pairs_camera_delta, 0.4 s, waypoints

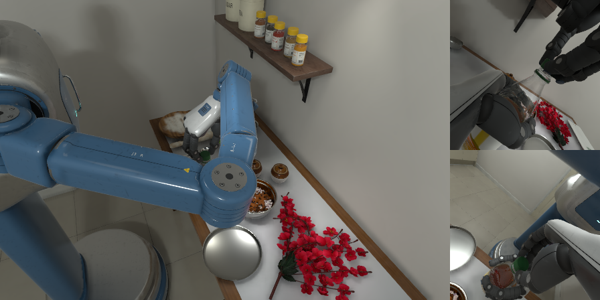R -68 10 990, -1 74 68, -85 35 -39, 27, tips 20 43 176, 33 93 178, 8 89 177, -14 61 80, -31 59 72. L -41 133 1055, 68 66 -32, -71 49 -51, 27, tips 26 -45 171, 30 -99 175, 6 -87 175, -17 -99 172, -40 -119 156. Camera 958, 0 -74 -67

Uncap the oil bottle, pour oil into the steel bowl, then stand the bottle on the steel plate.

R: position x=+2 y=+0 z=-3 rotation rx=-0.7 ry=+0.7 rz=+0.0 grip=-15 thumb thumb_x=+5 thumb_y=+22 thumb_z=-7 index index_x=-1 index_y=-10 index_z=-3 middle middle_x=+1 middle_y=-8 middle_z=-3 ring ring_x=+0 ring_y=+0 ring_z=+0 little little_x=+1 little_y=+0 little_z=+0 | L: position x=-1 y=+6 z=+8 rotation rx=-1.6 ry=-0.2 rz=+0.9 grip=-15 thumb thumb_x=+1 thumb_y=-35 thumb_z=-13 index index_x=-1 index_y=+17 index_z=-3 middle middle_x=+0 middle_y=+10 middle_z=-4 ring ring_x=+0 ring_y=+5 ring_z=-1 little little_x=+0 little_y=+1 little_z=+0
